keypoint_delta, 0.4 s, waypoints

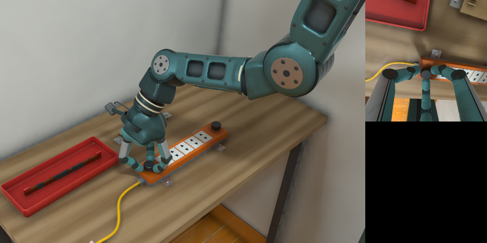R -38 686 734, 9 99 5, 89 -11 44, 26, tips 0 -23 151, 18 10 152, -18 10 152. Base. Camera 733, 3 61 79, 100 -5 0

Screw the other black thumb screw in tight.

R509499493514501485447500544t500500501i502501500m497502500 B500500500
